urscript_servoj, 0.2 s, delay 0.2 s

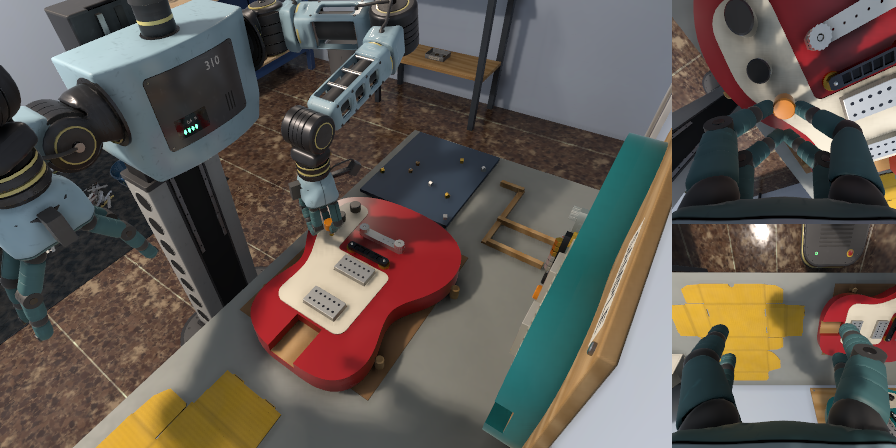R joints 0 108 28 113 -61 107 122, 354 -361 321, 0 0 -100, 0 100 0, 112, tips 19 -66 131, 19 66 131, -19 66 131, -19 -66 131. L joints 96 24 -103 117 -90 78 63, 353 24 80, 0 0 -100, 88 -48 0, 18, tips 18 17 130, 19 -17 130, -19 -6 131, -19 5 131. Torso joints 677. Base. Camera 776 -415 684, -47 53 -71, 80 60 -7
servoj([-0.0013, 1.8880, 0.4912, 1.9772, -1.0658, 1.8613, 2.1332]) # right
rq_move(0) # right
set_thumb([0.019, -0.066, 0.131]) # right
set_index([0.019, 0.066, 0.131]) # right
set_middle([-0.019, 0.066, 0.131]) # right
set_ring([-0.019, -0.066, 0.131]) # right
servoj([1.6680, 0.4242, -1.7934, 2.0336, -1.5766, 1.3648, 1.1023]) # left
rq_move(215) # left
set_thumb([0.018, 0.017, 0.130]) # left
set_index([0.019, -0.017, 0.130]) # left
set_middle([-0.019, -0.006, 0.131]) # left
set_ring([-0.019, 0.005, 0.131]) # left
set_torso([0.677])
set_base([0.000, 0.000, 0.0000])

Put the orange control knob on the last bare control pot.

servoj([1.6599, 0.4253, -1.8032, 2.0304, -1.5891, 1.3571, 1.1003]) # left
rq_move(248) # left
set_thumb([0.018, 0.005, 0.126]) # left
set_index([0.019, 0.001, 0.123]) # left
set_middle([-0.019, 0.012, 0.121]) # left
set_ring([-0.019, -0.013, 0.121]) # left
